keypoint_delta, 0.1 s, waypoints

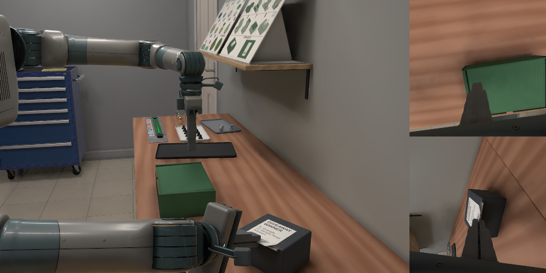R 94 410 683, 55 40 73, -29 91 -28, 1. L -43 355 1149, -1 100 0, 17 0 -99, 0. Base. Camera 1298, 0 27 96, 100 1 0

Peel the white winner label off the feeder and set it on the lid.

R490480491503488502507481506 L501500500 B500500500
